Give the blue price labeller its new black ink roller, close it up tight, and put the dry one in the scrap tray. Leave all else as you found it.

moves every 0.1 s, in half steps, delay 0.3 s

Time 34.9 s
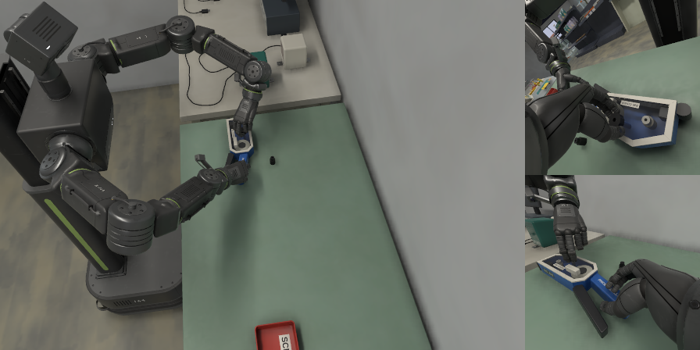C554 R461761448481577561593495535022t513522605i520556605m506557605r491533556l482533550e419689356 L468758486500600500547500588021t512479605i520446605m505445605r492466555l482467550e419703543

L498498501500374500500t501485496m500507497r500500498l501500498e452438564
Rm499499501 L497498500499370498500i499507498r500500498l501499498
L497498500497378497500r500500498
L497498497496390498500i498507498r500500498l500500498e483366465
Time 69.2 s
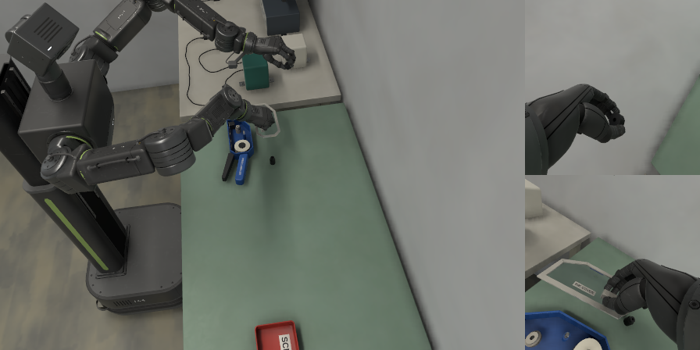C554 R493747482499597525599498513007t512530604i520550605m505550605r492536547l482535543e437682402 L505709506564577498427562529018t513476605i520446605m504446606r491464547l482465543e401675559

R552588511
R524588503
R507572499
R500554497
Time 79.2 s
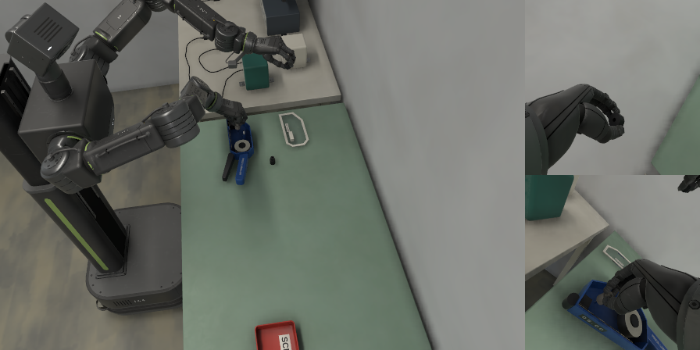C554 R462756494507600501599493513005t513530604i519546605m505550606r491536547l482535543e435681422 L505709506564577498427562529017t512476604i520446605m505447605r491464547l482465543e401675559

R523474367508516491500e489460394
R525490357508516491500t500510497i500497500m500492496e482460392
R526496354508518491500e478468388
R524498353506518492500e477490378
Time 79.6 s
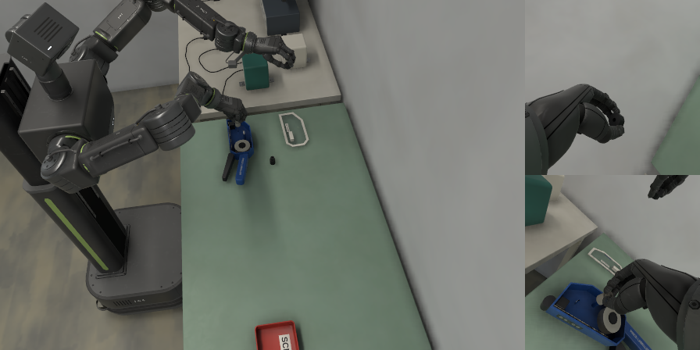C554 R465747483511599503599489507005t513530604i519546605m505550606r491536547l482535543e434675408 L505709506564577498427562529017t512476604i520446605m505447605r491464547l482465543e401675559

R524500353506518492500e476512368
R526500352506518492500e469522366
R526500352506518492500i499497498m500491495e459524369
R524500353506516492500e449524373
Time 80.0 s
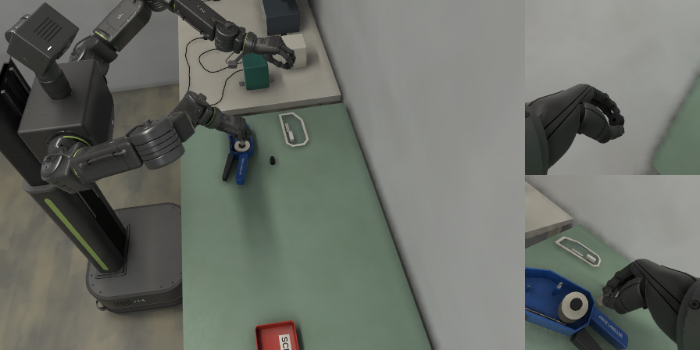C554 R469746460516598507599484497005t513530604i520545605m505550606r491536547l482535543e430671389 L505709506564577498427562529017t512476604i520446605m505447605r491464547l482465543e401675559

R526498354508516491500e441540369
R524498356508516491500t500512496m499492497e434564367
R526500354508518491500e427582371
R524500353506518492500e417588381
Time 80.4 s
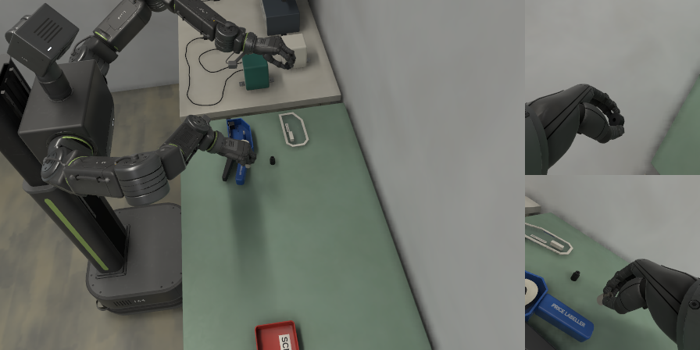C554 R474746437521597509597480488004t513530604i520545605m506549605r491536547l482535543e423675367 L505709506564577498427562529017t512476604i520446605m505447605r491464547l482465543e401675559

R526500352506518492500e409588394
R524500353506518492500e406576412
R524500353506518492500e405568426
R524500353505518490500
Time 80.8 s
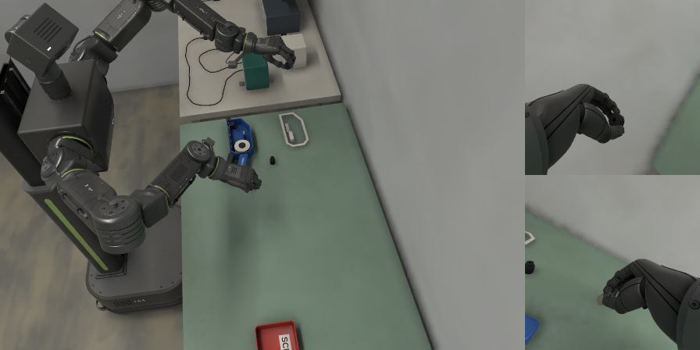C554 R478746414526596512595477478004t513531604i520545605m505549605r491536547l482535543e410689347 L505709506564577498427562529017t512476604i520446605m505447605r491464547l482465543e401675559

R524498353507518489500
R523498354508518491500
R524498356508518491500
R524500356508518491500
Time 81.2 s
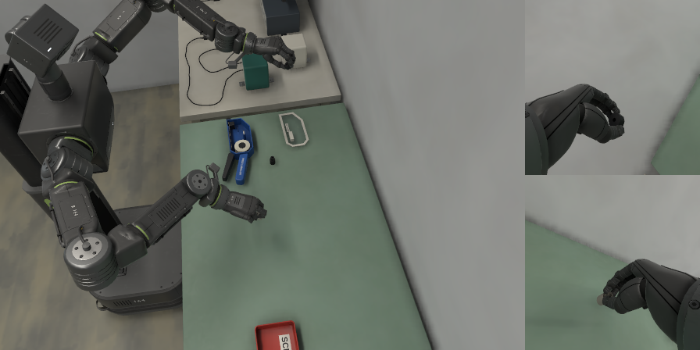C554 R483746388532594513591473467004t513531604i520545605m505549605r491536547l482535543e395699336 L505709506564577498427562529017t512476604i520446605m505447605r491464547l482465543e401675559

R524500356506518492500
R524498356506518492500
R524498356508516491500
R524498356507516489500
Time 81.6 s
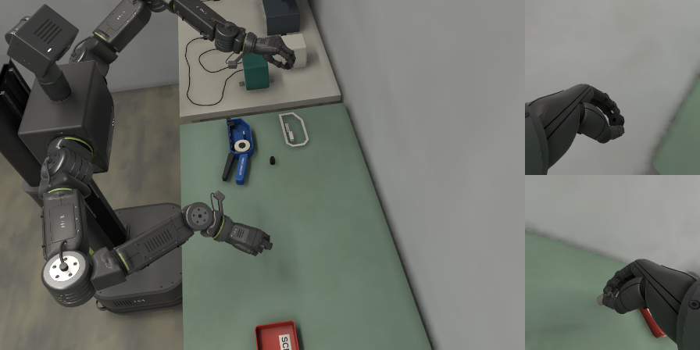C554 R487746368537592514586471458004t513531604i520545605m505549605r491536547l482535543e385704332 L505708506564577498427562529017t512476604i520446605m505447605r491464547l482465543e401675559

R523498357507516489500
R524498359508518491500
R524500359508518491500
R525508366508518491500i499498500m499491495
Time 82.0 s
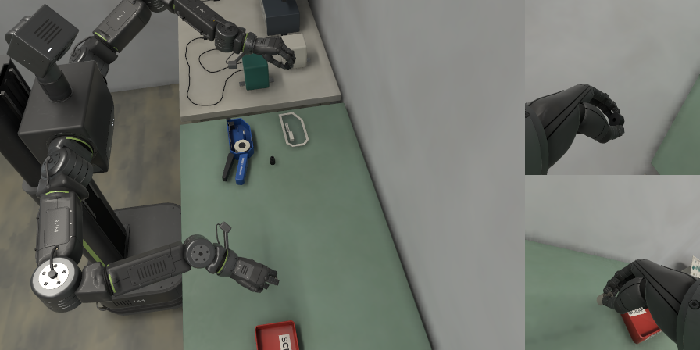C554 R492746345543589515581469450004t513531604i520545605m505549605r491536547l482535543e381706331 L505709506564577498427562529017t512476604i520446605m505447605r491464547l482465543e401675559

R521518377507518489500
R516532410506516492500
R509538445
R505530478
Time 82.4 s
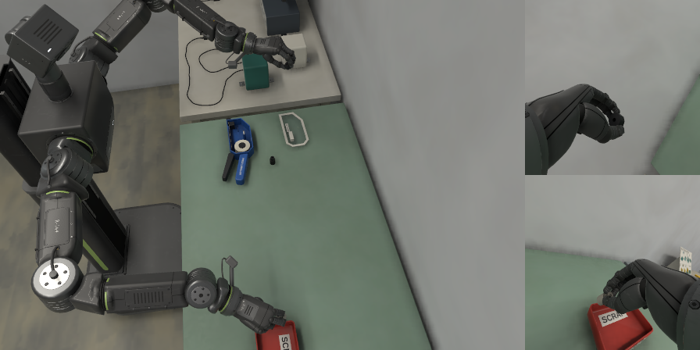C554 R496747322549586514574468441004t513531604i520546605m505549605r491536547l482535543e383706332 L505709506564577498427562529017t512476604i520446605m505447605r491464547l482465543e401675559

hold
R499506498
R498500501
hold
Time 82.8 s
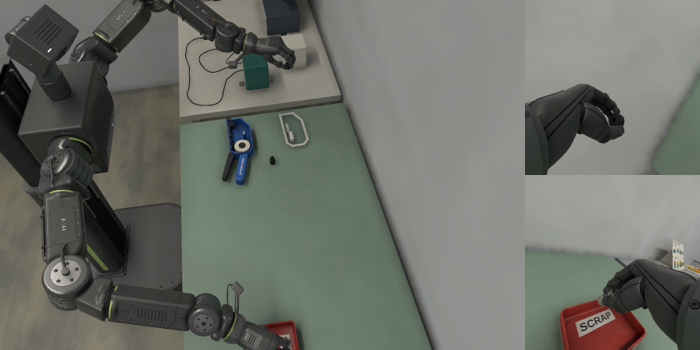C554 R497753312552585513570467436004t513531604i519546605m504548604r491536547l482535543e387706333 L505709506564577498427562529017t512476604i520446605m505447605r491464547l482465543e401675559

hold
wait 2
R498496504
R497496505499500498500t498511496i500497499
hold
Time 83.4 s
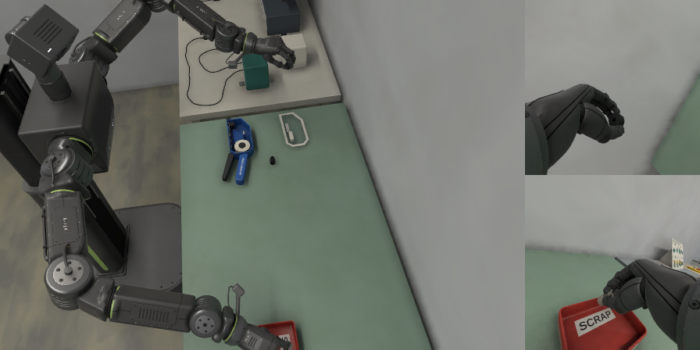C554 R498753312552585513570467436004t513531604i519546605m504548604r491536547l482535543e387706333 L505709506564577498427562529017t512476604i520446605m505447605r491464547l482465543e401675559

hold
hold
hold
hold
hold
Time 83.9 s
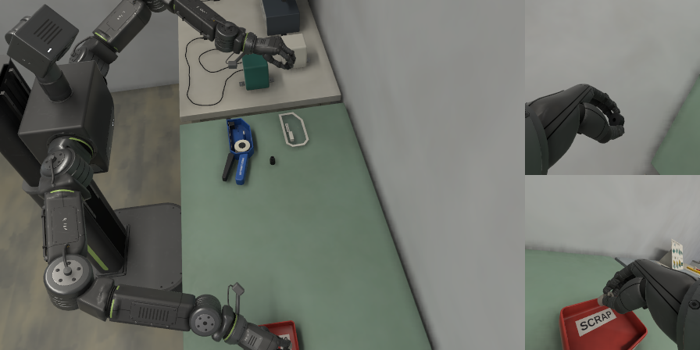C554 R498753313552584513570467436003t513531604i520545605m504548604r491536547l482535543e386706333 L505709506564577498427562529017t512476604i520446605m505447605r491464547l482465543e401675559

Lt503486496
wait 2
R493518501
R487536500500502500500
R484546500
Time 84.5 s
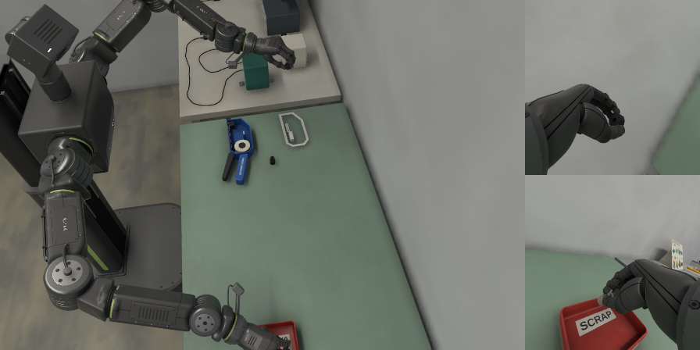C554 R498753313552584513570467436003t513531604i520545605m504548604r491536547l482535543e386706333 L505709506564577498427562529017t514476604i520446605m505447605r491464547l482465543e401675559

R484544500
R487534500 Lt500486496m500506498
R491526502t498511496m501492497
hold
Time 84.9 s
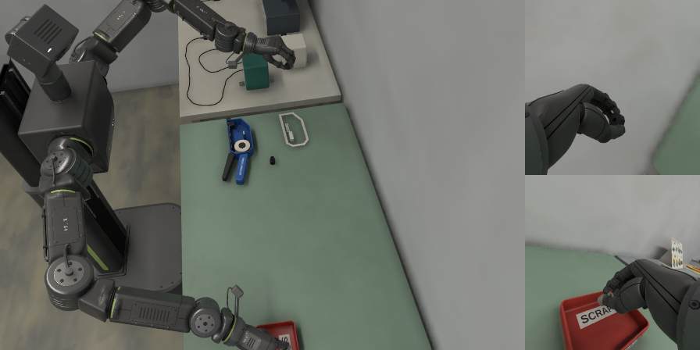C554 R496758312552584512569467436003t513531604i520545605m504548604r491536547l482535543e386707333 L505709506564577498427562529017t514476604i520446605m505447605r491464547l482465543e401675559

hold
hold
hold
R498498501
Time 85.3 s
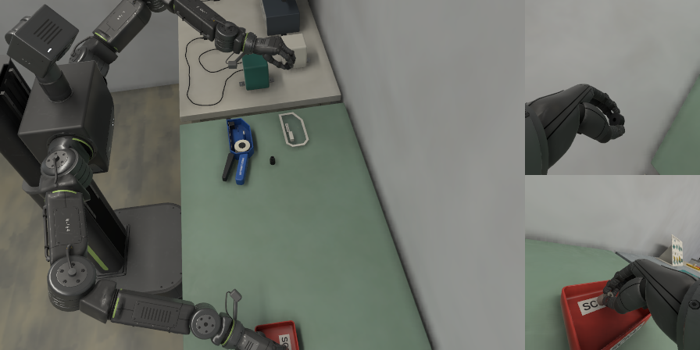C554 R495763312552585513569467436004t512531604i520545605m506549605r491536547l482535543e387708333 L505709506564577498427562529017t513476604i520446605m505447605r491464547l482465543e401675559

hold
hold
hold
hold
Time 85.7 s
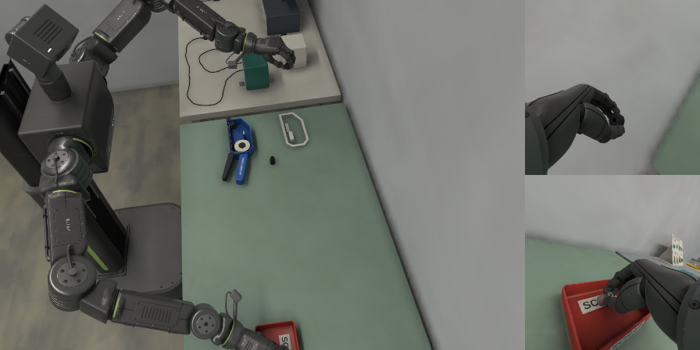C554 R495763312552585513569467436004t512531604i520544605m506549606r491536547l482535543e387708333 L505709506564577498427562529017t513476604i520446605m505447605r491464547l482465543e401675559

hold
Rt500506498i500499500m499495498
Rt500499500i500499500m500499500
Ri500501500m500501500
Rt500499500i500502500m500502500
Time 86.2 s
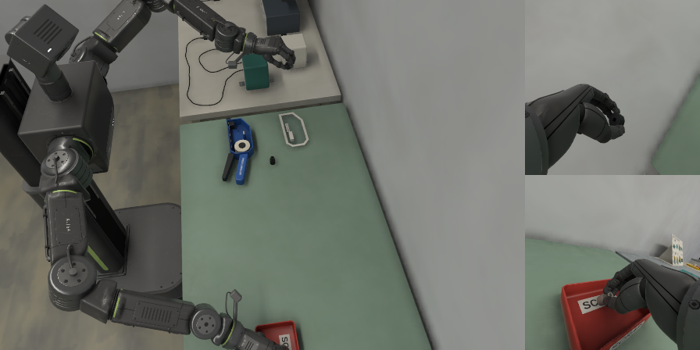C554 R495763312552585512569467436004t512530604i520545605m506550606r491536547l482535543e387708333 L505709506564577498427562529017t513476604i520446605m505447605r491464547l482465543e401675559

Rt500498500i500503500m500502500
Rt500497500i500504500m500503500
Rt500491500i500511500m500507499r500500502l500499503
Ri500511500r500499503 Lt500486496
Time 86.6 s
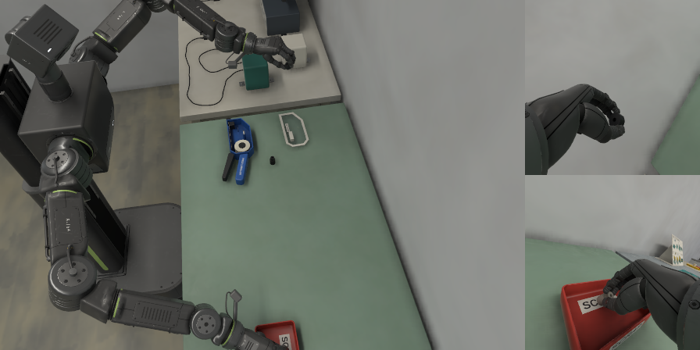C554 R495763312552585513569467436009t512528604i520547605m506552606r491536547l482535543e387708333 L505709506564577498427562529017t513476604i520446605m505447605r491464547l482465543e401675559

Rt501495500r500498506l501498503
Rl501499504
Rr500500503l500500503
R498496501m499500500r500500502l500500503
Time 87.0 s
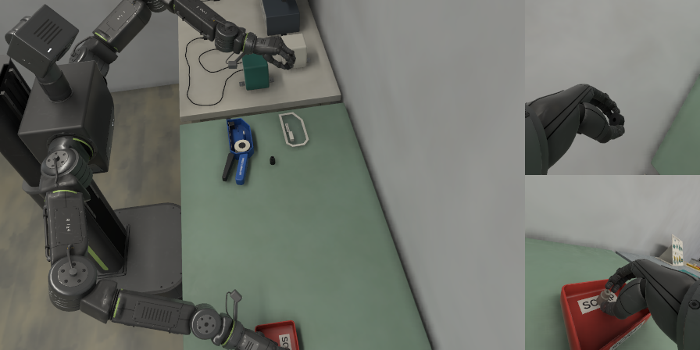C554 R495763312552585513569467436025t512520604i520557605m506559605r491534550l482534546e387708333 L505709506564577498427562529017t513476604i520446605m505447605r491464547l482465543e401675559

Rr500500502
hold
hold
hold
hold
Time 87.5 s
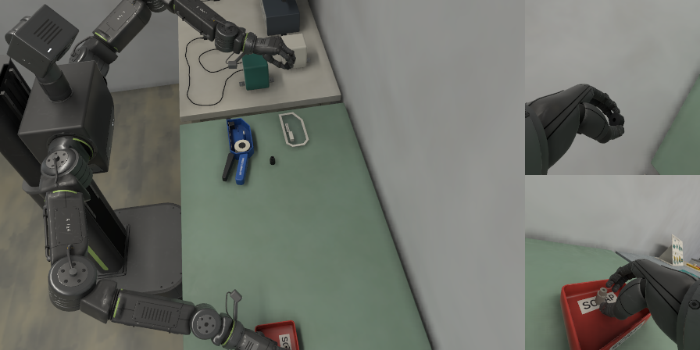C554 R495763312552585512569467436026t513520604i520558605m505559605r491534555l482533550e387708333 L505709506564577498427562529017t512476604i520446605m505447605r491464547l482465543e401675559

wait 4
R497486503
R497474503
R498454501
R497442505
R497432534497494503500
R495434568494486508500
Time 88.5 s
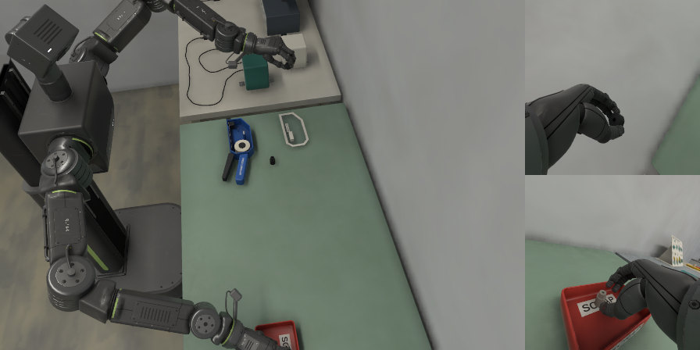C554 R495760312552585512569467436026t513520604i520558605m505559605r491534555l482533550e386707332 L505709506564577498427562529017t512476604i520446605m505447605r491464547l482465543e401675559

R495448605491480511500
R494468629489478512500
R496484643489478509500
R495492649489478509500e520488504
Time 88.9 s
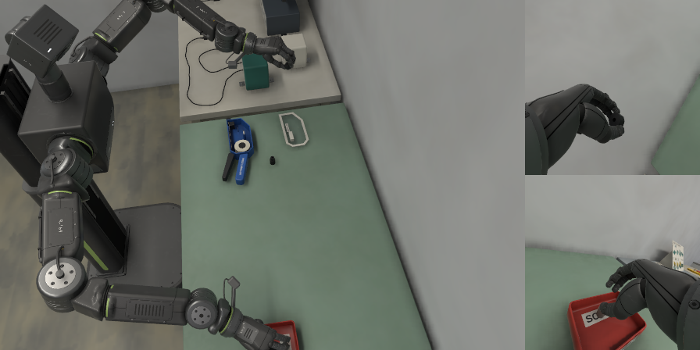C554 R495750320549586513573467440026t513520604i520558605m505559605r491534555l482533550e382706331 L505708506564577498427562529017t512476604i520446605m505447605r491464547l482465543e401675559

R495496649491478511500e531484508
R495496649491478511500e539480512 Le502498499
R494498650491480511500
R495496649491480511500
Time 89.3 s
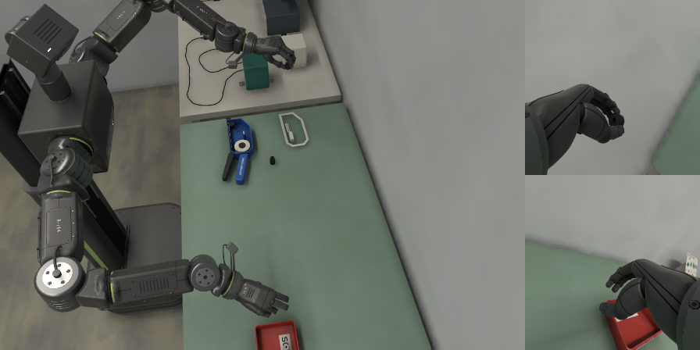C554 R494749343542590513582469451026t513520604i520558605m505559605r491534555l482533550e384705332 L505708506564577498427562529017t512476604i520446605m505447605r491464547l482465543e401675559

R494496650491480511500
R494498650491478511500
R494498650491478511500
R494498650491478511500e583470548
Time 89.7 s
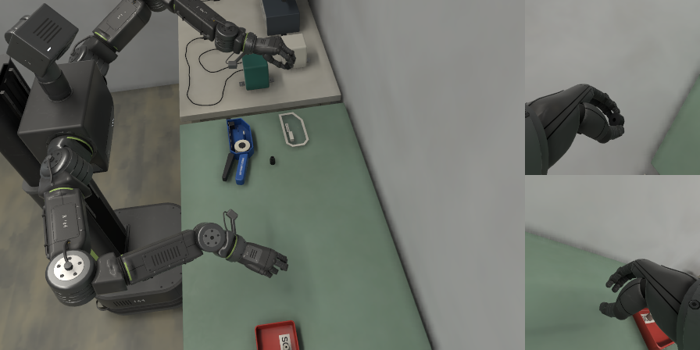C554 R494749370534593512589472464026t513520604i520558605m505559605r491534555l482533550e392702335 L505709506564577498427562529017t512476604i520446605m505447605r491464547l482465543e401675559

R494496650491478511500
R494496650491478511500
R494498650491478511500
R495500649491480511500
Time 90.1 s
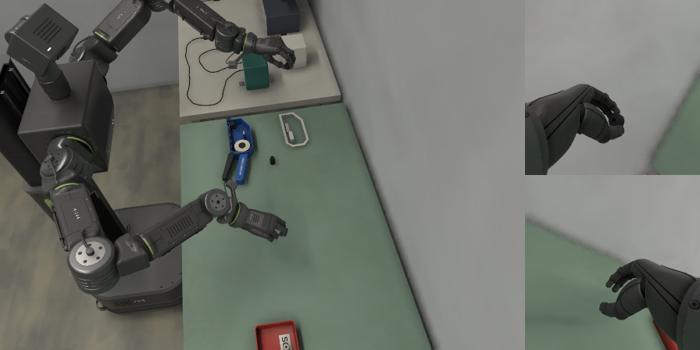C554 R493749390528595511593475475026t513520604i520558605m505559605r491534555l482533550e404698341 L505708506564577498427562529017t512476604i520446605m505447605r491464547l482465543e401675559

R494498650492480512500e584472586
R494498650492480512500e580472594
R494498650491478511500e577470605
R494498650491478511500
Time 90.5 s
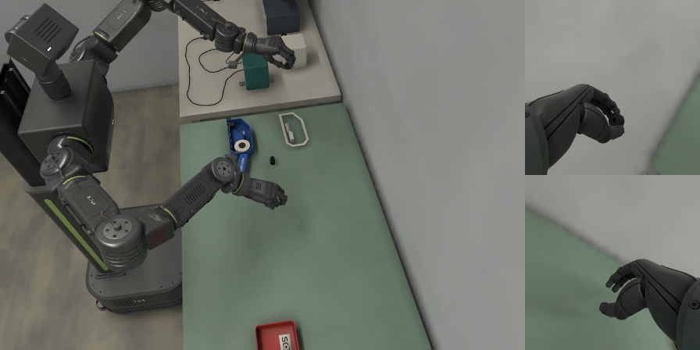C554 R493749414521597508597480486026t513520604i520558605m505559605r491534555l482533550e418694353 L505709506564577498427562529017t512476604i520446605m505447605r491464547l482465543e401675559

R494498650492478509500
R493502648491478511500
R492514641491478511500
R493528627491478511500
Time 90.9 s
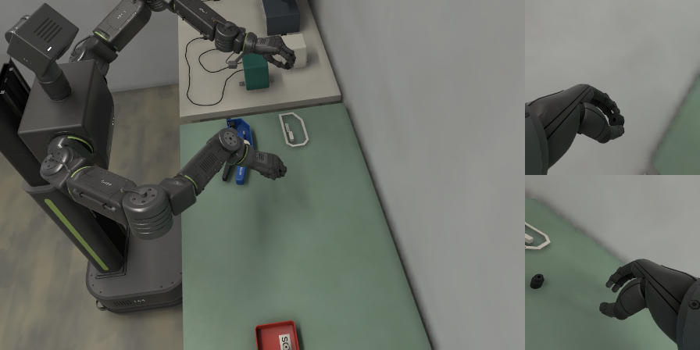C554 R492749437514599505599486499026t513520604i520558605m505559605r491534555l482533550e429689370 L505709506564577498427562529017t512476604i520446605m505447605r491464547l482465543e401675559

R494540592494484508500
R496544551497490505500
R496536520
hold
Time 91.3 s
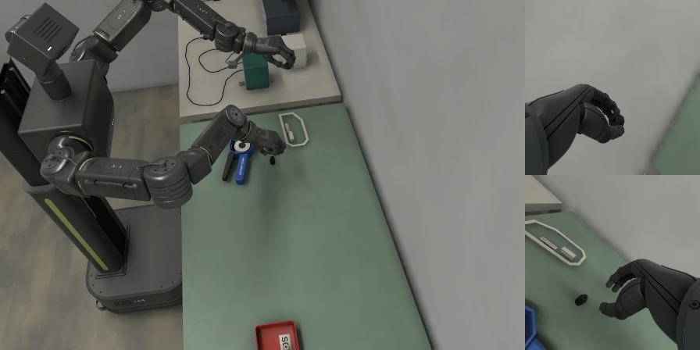C554 R491752458508600501599492511026t513520604i520558605m505559605r491534555l482533550e436690387 L505709506564577498427562528017t512476604i520446605m505447605r491464547l482465543e401675559

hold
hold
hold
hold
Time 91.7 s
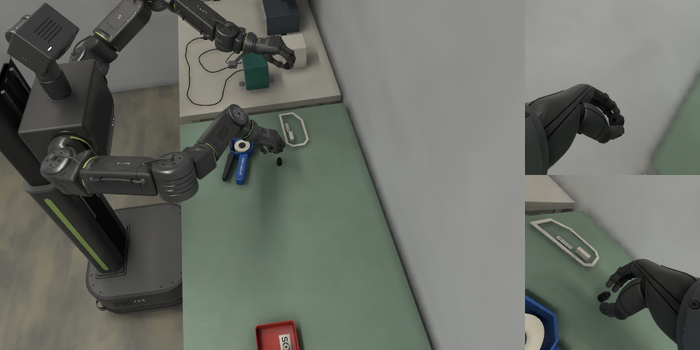C554 R491757461507600501599493513026t513520604i520558605m505559605r491534555l482533550e437693390 L505709506564577498427562529017t512476604i520446605m505447605r491464547l482465543e401675559

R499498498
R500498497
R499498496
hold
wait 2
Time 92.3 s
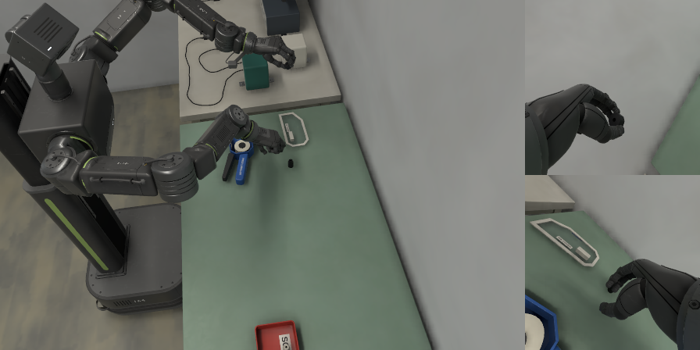C554 R491757460507600501599493513026t513520604i520558605m505559605r491534555l482533550e437693390 L505709506564577498427562529017t512476604i520446605m505447605r491464547l482465543e401675559

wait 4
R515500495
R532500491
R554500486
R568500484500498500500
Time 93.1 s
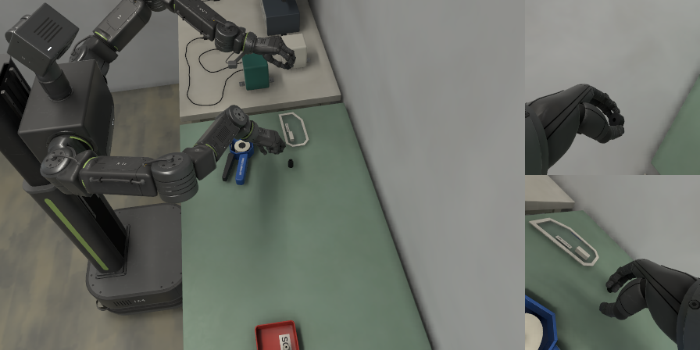C554 R492757460507600501599493513026t513520604i520558605m505559605r491534555l482533550e437693389 L505709506564577498427562529017t512476604i520446605m505447605r491464547l482465543e401675559

R565500484
R554498486
R533498490
hold
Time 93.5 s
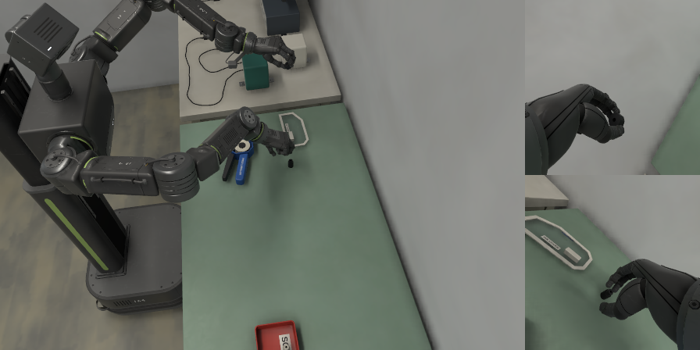C554 R501757458507600501599493513026t513520604i520558605m505559605r491534555l482533550e438695391 L505709506564577498427562529017t512476604i520446605m505447605r491464547l482465543e401675559

R506498498 Lt502486496m500507497
hold
hold
hold
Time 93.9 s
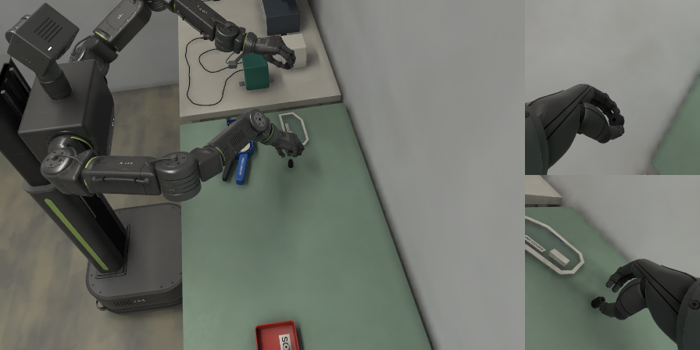C554 R506757457507600501599493514026t513520604i520558605m505559605r491534555l482533550e438695392 L505709506564577498427562529017t512476604i520446605m505447605r491464547l482465543e401675559

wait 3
R499516496
R501532492501500502500
R501542492
R500540494
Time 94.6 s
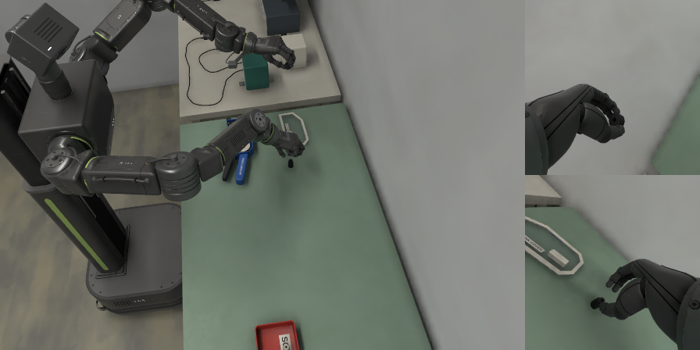C554 R506757457507600501599493514026t513520604i520558605m505559605r491534555l482533550e438696392 L505709506564577498427562529017t513476604i520446605m505447605r491464547l482465543e401675559

R500528497
hold
hold
hold
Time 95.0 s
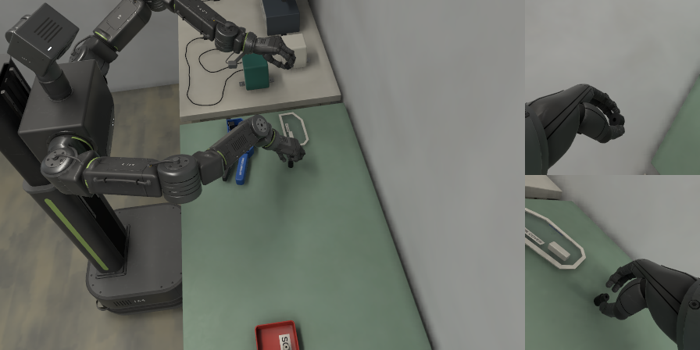C554 R506763456506600501599494514026t513520604i520558605m505559605r491534555l482533550e439699393 L505709506564577498427562529017t513476604i520446605m505447605r491464547l482465543e401675559

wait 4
Rt500505500i500495500m500496500
hold
Ri500495500m500495500
Rt500504500i500495500m500495500
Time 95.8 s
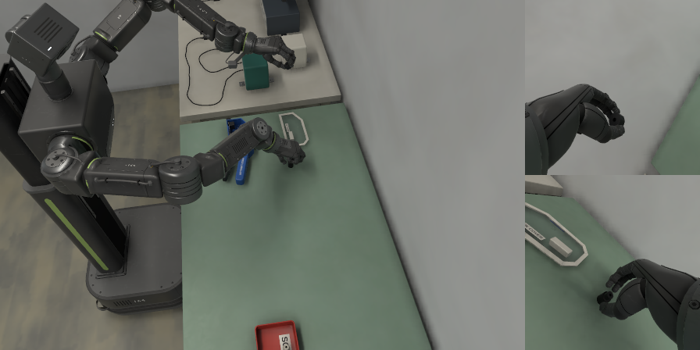C554 R506764456506600501599493514024t513521604i520557605m505558605r491534555l482533550e439700393 L505709506564577498427562529017t513476604i520446605m505447605r491464547l482465543e401675559

Ri500495500m500495500
Rt500504500i500495500m500495500
Rt500504500i500495500m500495500
Rt500502500i500495500m500495500
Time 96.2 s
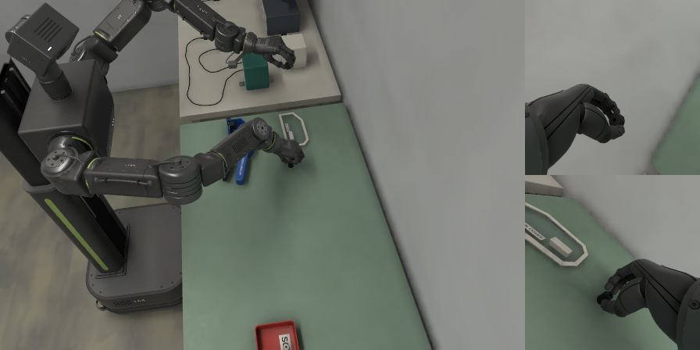C554 R506764456506600501599493514012t513526604i520550605m505552605r491534555l482533550e439700393 L505709506564577498427562529017t513476604i520446605m505447605r491464547l482465543e401675559

R497498500t500499500m500497500
Rt500506499i499498499m500498499
Rt501511497i499498499m500498498r500500498l500500498 Lt500486496
hold
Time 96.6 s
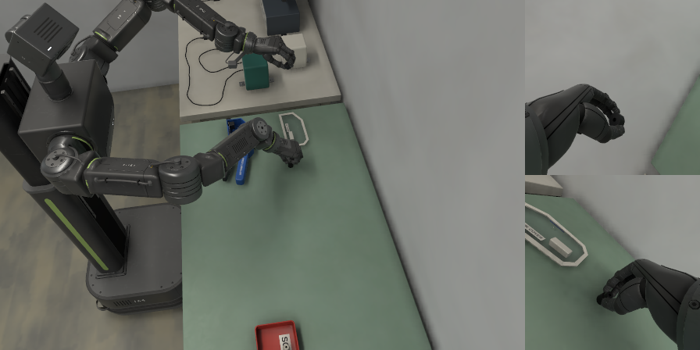C554 R506764456506600501599493514008t513527605i521546606m505548606r491534555l482533550e439699393 L505708506564577498427562529017t513476604i520446605m505447605r491464547l482465543e401675559

Rt501510497i499496499m500494498r500500498l501500498
Rt501510497i498494498m500492497r500500498l501501498
Rt501511496r500500498
Rt501513496i498494497m499492496r500500498l500500498
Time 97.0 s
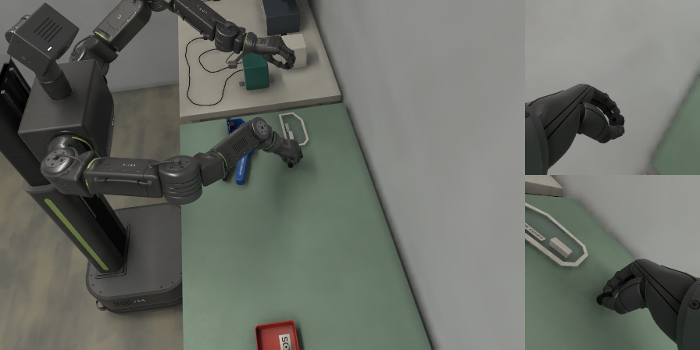C554 R506764456506600501599493514006t513529604i520547606m505549606r491534553l482533548e439699393 L505709506564577498427562529017t512476604i520446605m505447605r491464547l482465543e401675559

hold
Ri499494498r500500498l500500498
hold
Rt502512496r500501498l500501498
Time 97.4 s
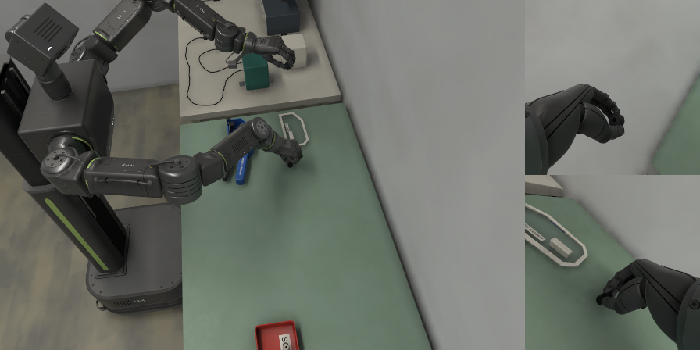C554 R506764456506600501599493514005t512529604i519546605m505549606r492534551l482533546e439699393 L505709506564577498427562529017t512476604i520446605m505447605r491464547l482465543e401675559

R499494498
R499482498
R499458498t502509498i499496499m500493497r500501499l500501499
R496432498
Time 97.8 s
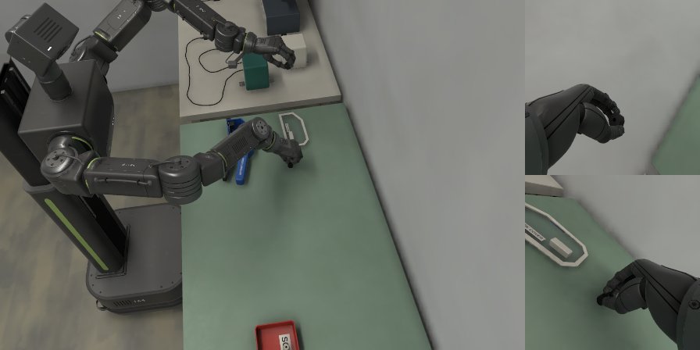C554 R506764456506600501599493514005t512530604i520546606m504549606r492535549l482534544e439699393 L505709506564577498427562529017t512476604i520446605m505447605r491464547l482465543e401675559

R481420511
R453424537t501509497i499496498r500501499e494452508
R425442564e497456524
R404464582499500498500
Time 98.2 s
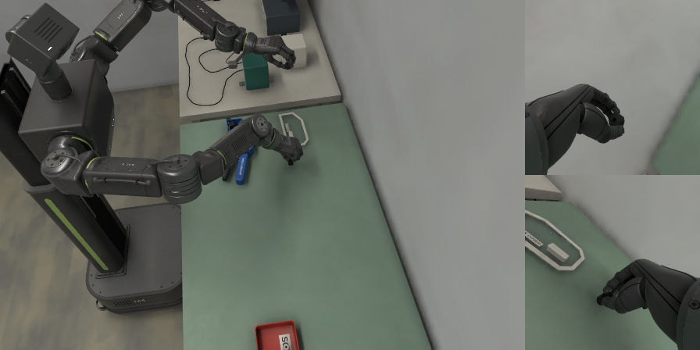C554 R506756456507600501599493514006t513529605i520546606m504549606r492535548l481535543e438695391 L505709506564577498427562529017t512476604i520446605m505447605r491464547l482465543e401675559

R394482591t501510496i499495498m500493496
R389492595t501511496m500492496
R387498596t501512496i499494498
R386500595
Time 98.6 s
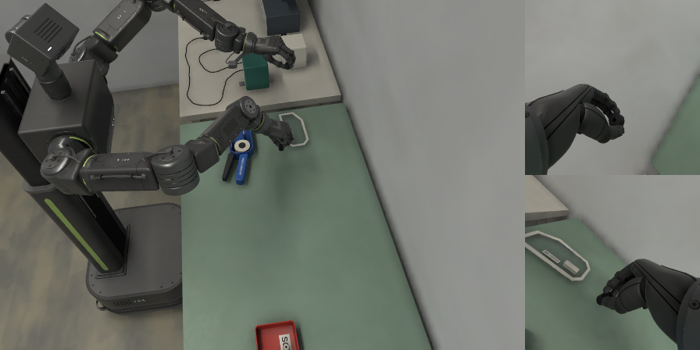C554 R493749468507600501599493514005t513529605i520546605m505549606r492536547l481535543e438689396 L505709506564577498427562529017t512476604i520446605m505447605r491464547l482465543e401675559

R388502593502500499500e493472587
R392506592e487466595
R409516575e481464592
R435530553e484480574
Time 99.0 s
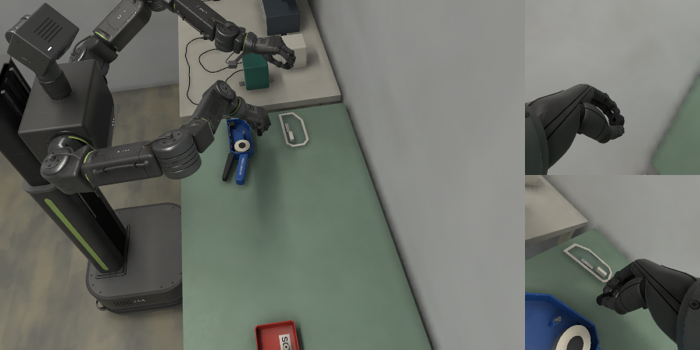C554 R478749481507600501599493513005t513529604i520545605m505549606r492536547l481535543e438686407 L505709506564577498427562529017t512476604i520446605m505447605r491464547l482465543e401675559

R461530528
R482522513t501510497i499496499
Rt500508498i499497499m500493497
hold
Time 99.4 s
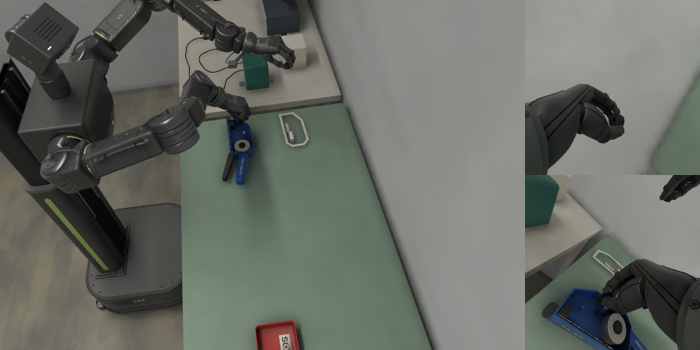C554 R464752494508600501599492513005t513529604i520545605m505549606r492536547l481535543e435681420 L505709506564577498427562528017t512476604i520446605m505447605r491464547l482465543e401675559

Rm500493496
R497498497t501509497
hold
Rl501499501
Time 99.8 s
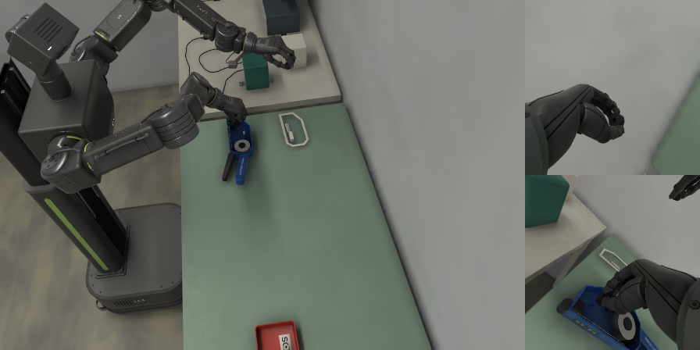C554 R463754494508600501599492513005t512529605i520545606m505548606r492536547l481535543e435682421 L505709506564577498427562529017t512476604i520446605m505447605r491464547l482465543e401675559

hold
hold
R499498498l501499501
hold
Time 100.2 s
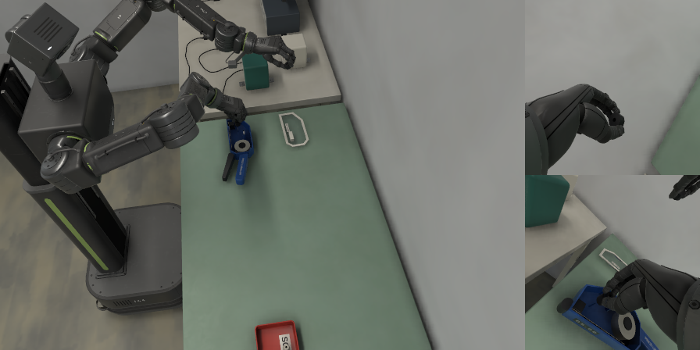C554 R463754494508600501599492513006t512529604i520545606m505549606r492536547l483533544e435682421 L505709506564577498427562528017t512476604i520446605m505447605r491464547l482465543e401675559

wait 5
R499502498
R496506498499500498500
R494510500
R494512500497500497500
R496512501
R496512501
